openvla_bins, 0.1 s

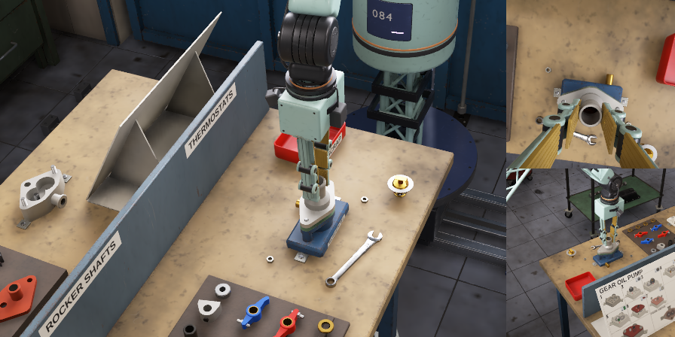R 123 27 1654, 8 72 68, 44 -64 63, 36. Camera 1296, -9 -72 -68

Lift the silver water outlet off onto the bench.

126 124 124 128 128 128 37
